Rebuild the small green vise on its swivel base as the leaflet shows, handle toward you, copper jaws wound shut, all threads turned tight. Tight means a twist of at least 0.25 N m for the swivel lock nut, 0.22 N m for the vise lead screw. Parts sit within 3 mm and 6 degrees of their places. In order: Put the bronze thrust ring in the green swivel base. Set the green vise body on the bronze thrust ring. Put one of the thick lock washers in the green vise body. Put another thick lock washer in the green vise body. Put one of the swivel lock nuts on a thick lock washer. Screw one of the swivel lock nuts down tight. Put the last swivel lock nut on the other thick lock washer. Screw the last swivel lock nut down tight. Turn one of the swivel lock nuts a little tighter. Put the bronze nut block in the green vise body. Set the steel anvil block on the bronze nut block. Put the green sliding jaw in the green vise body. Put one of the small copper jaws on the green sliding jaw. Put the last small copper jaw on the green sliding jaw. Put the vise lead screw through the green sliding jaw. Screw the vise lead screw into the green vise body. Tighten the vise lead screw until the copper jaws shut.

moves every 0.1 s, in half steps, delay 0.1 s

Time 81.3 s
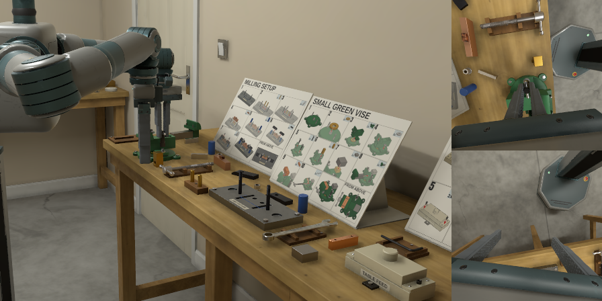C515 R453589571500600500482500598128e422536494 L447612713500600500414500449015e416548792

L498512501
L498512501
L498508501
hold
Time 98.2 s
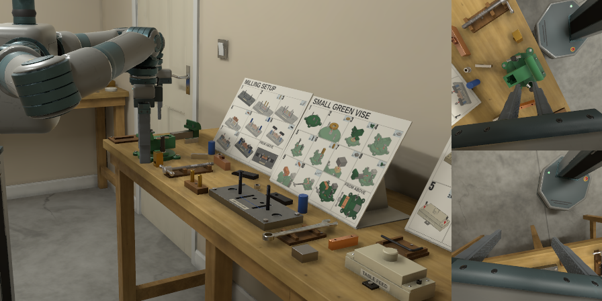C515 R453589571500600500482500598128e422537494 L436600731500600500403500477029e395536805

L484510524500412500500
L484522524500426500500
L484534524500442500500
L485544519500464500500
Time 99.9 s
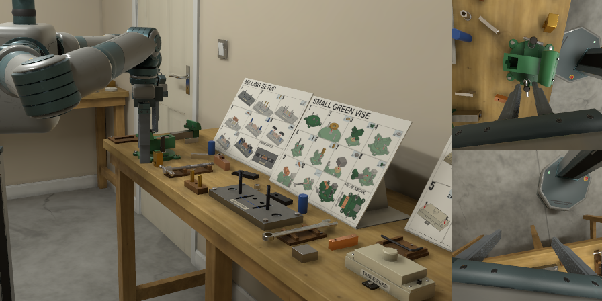C515 R453589571500600500482500598128e422536494 L433615737500600500431500428029e387543808

L498500501500500500471
hold
hold
hold
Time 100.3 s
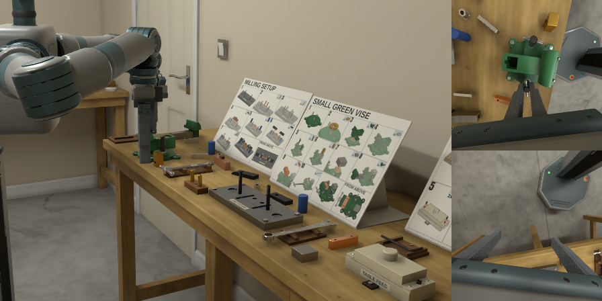C515 R453589571500600500482500598128e422537494 L433615737500600500431500428015e386543808

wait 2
L500498500500536500500
L500498500500572500500
L498498501500602500500
L498498501500614500500
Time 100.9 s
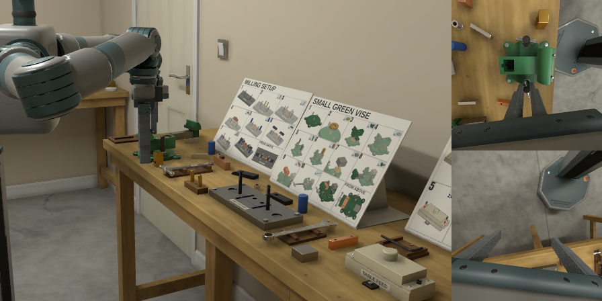C515 R453589571500600500482500598128e422537494 L433615737500600500417500444015e387543808

L499498502500618500500e502494499
L499498502499614498500
L499498502499586498500
hold
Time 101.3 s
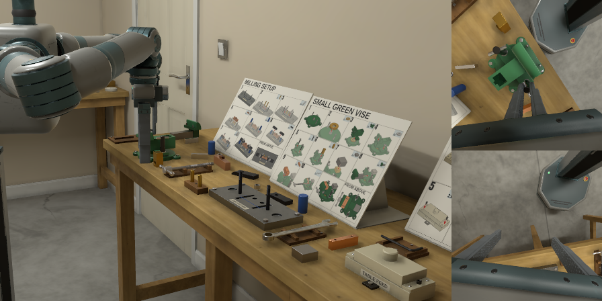C515 R453589571500600500482500598128e422537494 L433615737500600500400500501015e387543808

hold
hold
hold
hold
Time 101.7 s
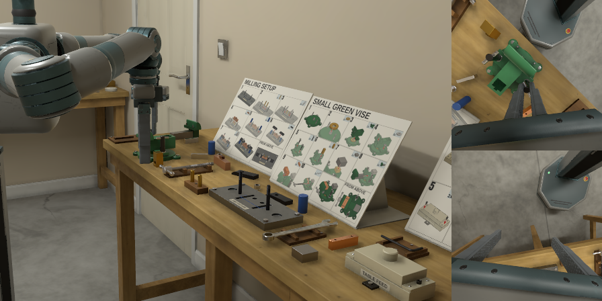C515 R453589571500600500482500598128e422537494 L433615737500600500401500515015e387543808

L498498501500500500500
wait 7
L498498501500500500514
hold
hold
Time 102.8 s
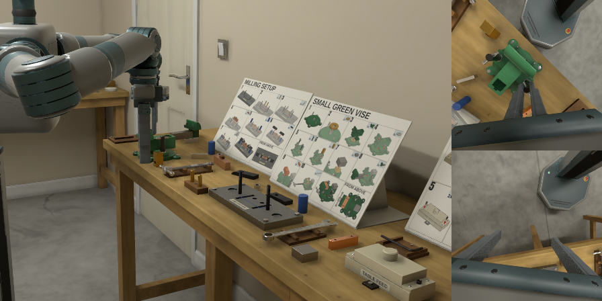C515 R453589571500600500482500598128e422537494 L433615737500600500401500515015e387543808

hold
hold
L498486501500502500500
L498468501499504498500
L500436500
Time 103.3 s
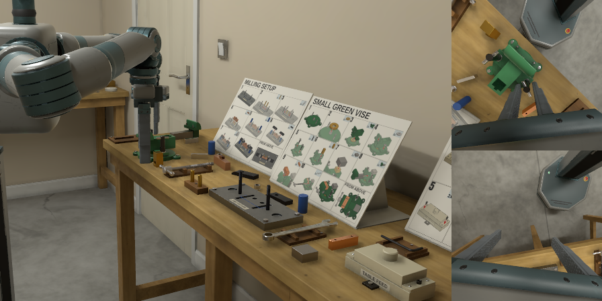C515 R453589571500600500482500598128e422537494 L433615737500600500401500516029e387542808

L499404498
L507398473500490500500
L517414437500470500500e578450466
L529444400501452502500
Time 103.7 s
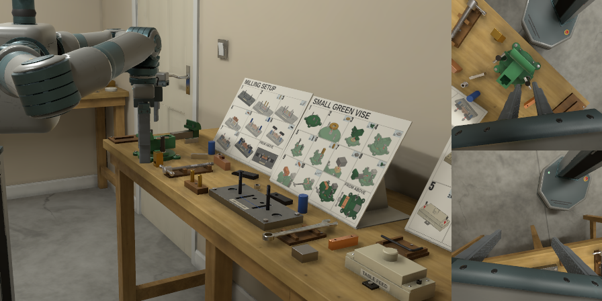C515 R453589571500600500482500598128e422537494 L434601735501600499401501514029e387537808

L536470376501438502521
L540486363501434502500
L539494359500432500500e649480399
L537510364500434500500e636488397
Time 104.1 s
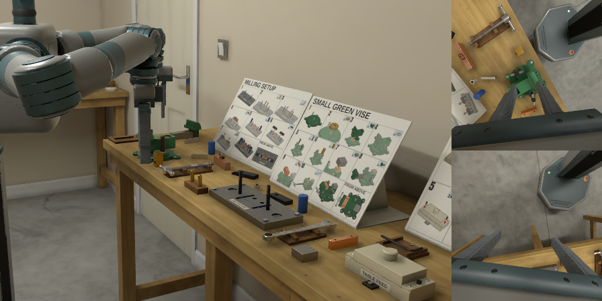C515 R454589571500600500482500598128e422537494 L440596716500600500402500482050e407532798

L534532375499438498500e618506400
L526564405498452499500e587530420
L514594444
L505602475
